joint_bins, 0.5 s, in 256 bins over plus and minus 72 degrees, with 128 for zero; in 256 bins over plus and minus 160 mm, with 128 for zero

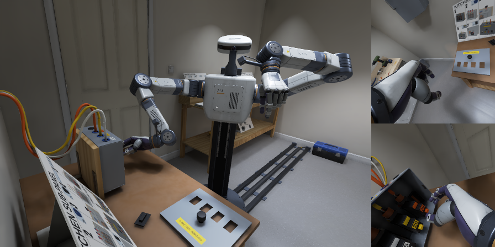R joints 100 42 -138 106 -141 108 44, 561 -429 99, 79 -51 -34, -54 -84 -1, 32, tips 15 23 124, 23 71 126, 6 70 125, -10 40 65, -21 39 59. L joints 126 39 -99 107 84 -86 77, 540 141 339, 0 0 -100, -98 -17 0, 26, tips 15 -19 125, 15 -75 125, 6 -43 74, -10 -40 66, -22 -39 59. Torso joints 636. Base. Camera 1222 20 497, -92 -22 -32, -25 97 4

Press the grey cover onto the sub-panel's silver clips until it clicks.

161 148 121 164 126 121 89 85 128 128 128 128 128 128 128 128 128 128 128 128 128 128 128 128 128 128 128 128 128 128 69 128 128 128 128 128 128 128 128 128 128 128 128 128 128 128 128 128 128 128
